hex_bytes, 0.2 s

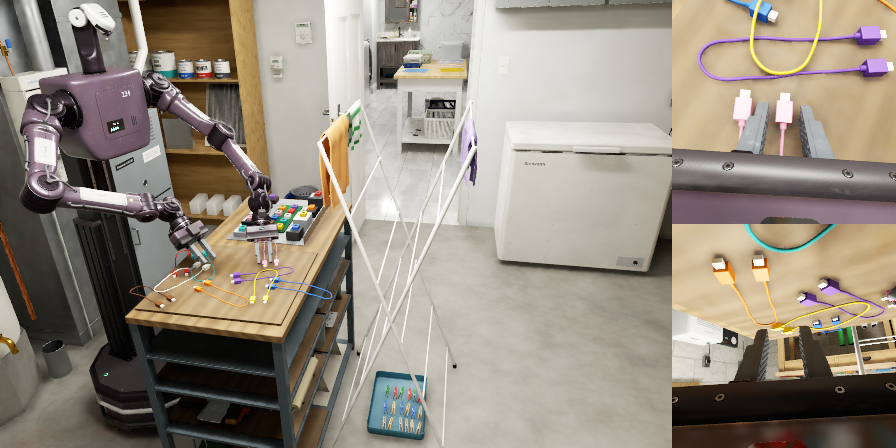R -441 750 1351, 61 69 -39, 54 0 84, 29. L -279 821 1456, 9 77 -64, -99 0 -14, 29. Base. Camera 848, -2 43 90, 100 4 0

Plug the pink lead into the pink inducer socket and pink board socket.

800800800800800800BC3800800800800800800FFB800800800
